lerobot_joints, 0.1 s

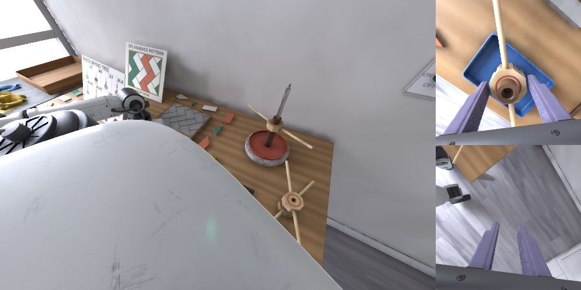R joints 119 42 -94 88 111 -106 -20, 469 -234 363, 0 0 -100, 93 -37 0, 32. L joints 104 134 -117 125 -107 82 63, 151 524 53, 0 0 -100, 93 -36 0, 67. Torso joints 390. Base. Head 53 49. Camera 117 62 557, 40 53 -75, 80 -61 0
{"right_j1.pos": 118.8, "right_j2.pos": 42.1, "right_j3.pos": -93.7, "right_j4.pos": 87.6, "right_j5.pos": 111.2, "right_j6.pos": -106.3, "right_j7.pos": -20.2, "right_grip.pos": 25, "left_j1.pos": 104.2, "left_j2.pos": 133.6, "left_j3.pos": -116.6, "left_j4.pos": 124.8, "left_j5.pos": -107.1, "left_j6.pos": 82.5, "left_j7.pos": 63.2, "left_grip.pos": 52, "t1.pos": 390.2, "forward.pos": 0.0, "left.pos": 0.0, "turn_left.pos": 0.0, "pan.pos": 52.7, "tilt.pos": 48.6}

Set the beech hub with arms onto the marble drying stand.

{"right_j1.pos": 118.8, "right_j2.pos": 42.1, "right_j3.pos": -93.7, "right_j4.pos": 87.6, "right_j5.pos": 111.2, "right_j6.pos": -106.3, "right_j7.pos": -20.2, "right_grip.pos": 25, "left_j1.pos": 104.2, "left_j2.pos": 133.5, "left_j3.pos": -116.5, "left_j4.pos": 124.8, "left_j5.pos": -107.1, "left_j6.pos": 82.6, "left_j7.pos": 63.3, "left_grip.pos": 47, "t1.pos": 390.2, "forward.pos": 0.0, "left.pos": 0.0, "turn_left.pos": 0.0, "pan.pos": 52.7, "tilt.pos": 48.6}
